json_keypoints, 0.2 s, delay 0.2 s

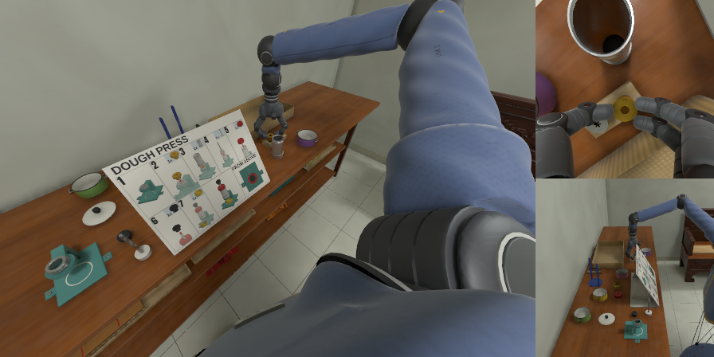R 772 -463 850, 0 0 -100, 45 89 1, 29, tips 0 -27 159, 15 24 160, -15 24 160. Base. Camera 124 -49 1354, 58 -36 -73, -52 -85 0
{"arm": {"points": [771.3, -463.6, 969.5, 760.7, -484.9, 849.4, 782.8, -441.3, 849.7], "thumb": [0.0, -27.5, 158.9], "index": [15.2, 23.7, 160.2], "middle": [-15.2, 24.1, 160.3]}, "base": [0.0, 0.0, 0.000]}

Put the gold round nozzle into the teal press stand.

{"arm": {"points": [757.7, -452.5, 1022.2, 766.0, -472.8, 903.0, 779.3, -441.6, 903.5], "thumb": [0.0, -23.2, 157.0], "index": [15.2, 19.1, 158.1], "middle": [-15.2, 19.5, 158.3]}}
